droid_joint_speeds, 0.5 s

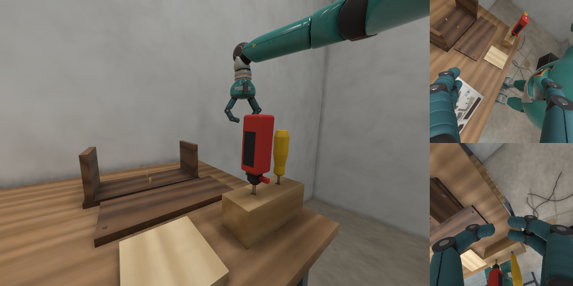R joints 124 84 -96 73 -72 92 -44, 559 -437 211, -1 -1 -100, -53 -85 1, 18, tips 0 -18 130, 12 17 130, -12 17 131. L joints 107 92 -46 118 -40 75 -90, 375 134 361, -2 -67 -75, -87 -35 33, 126, tips 0 75 145, 12 -74 146, -12 -74 147. Torso joints 404. Base. Camera 175 -52 211, 82 -56 -14, -56 -83 0

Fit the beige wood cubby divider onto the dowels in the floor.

[0.00, 0.00, 0.00, 0.00, 0.00, 0.00, 0.00, 0.86, 0.000, 0.000, 0.000, 0.000, 0.000, 0.000, 0.000, 0.000, 0.000, 0.49, -0.90, -0.54, 0.06, -0.73, -0.03, 1.60, 0.00, 0.000, 0.000, 0.000, 0.000, 0.000, 0.000, 0.000, 0.000, 0.000, 0.001, 0.000, 0.000, 0.000]
